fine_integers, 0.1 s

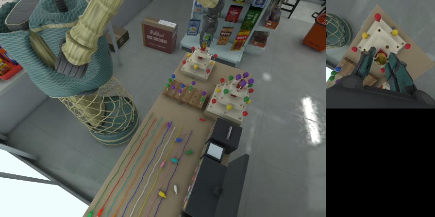R 826 24 1053, -1 1 -100, 99 -15 -1, 37. Base. Camera 456 -845 1704, 6 51 -86, 100 -9 2
82565,2417,105344,-23762,-20409,2,3660,0,0,0

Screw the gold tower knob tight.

82565,2391,105239,-23956,-20207,104,3626,-9,1,3
